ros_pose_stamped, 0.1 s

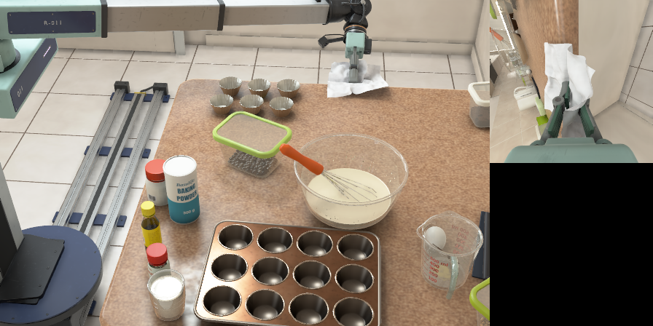R 1002 222 898, 0 -84 -54, 0 54 -84, 5. Base. Camera 932 -1506 1988, -11 77 -63, 99 12 -3
pose: {position: {x: 1.0024, y: 0.2221, z: 0.8980}, orientation: {x: -0.002, y: -0.877, z: 0.481, w: 0.001}}
gripper: {position: 0.0051}
base: {forward: 0.0000, left: 0.0000, turn_left: 0.000}

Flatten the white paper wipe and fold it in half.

pose: {position: {x: 1.0016, y: 0.2215, z: 0.9070}, orientation: {x: -0.003, y: -0.879, z: 0.476, w: 0.000}}
gripper: {position: 0.0002}
base: {forward: 0.0000, left: -0.0001, turn_left: -0.001}
